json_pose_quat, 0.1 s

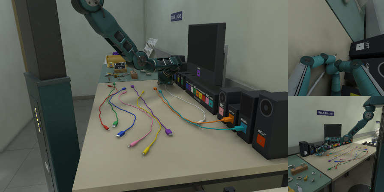R 644 145 872, 60 61 -51, 80 -43 43, 14, tips 0 -10 146, -12 -7 128, -18 11 155. Base. Camera -306 -849 1210, 58 75 -30, 79 -62 -3
{"arm": {"position": [0.644, 0.145, 0.872], "rotation": [0.068, -0.687, -0.531, -0.490], "gripper": 0.014, "thumb": [0.000, -0.010, 0.146], "index": [-0.012, -0.007, 0.128], "middle": [-0.018, 0.011, 0.155]}, "base": [0.000, 0.000, 0.000]}

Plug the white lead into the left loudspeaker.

{"arm": {"position": [0.644, 0.146, 0.872], "gripper": 0.008, "index": [-0.013, -0.007, 0.128], "middle": [-0.009, 0.006, 0.151]}}
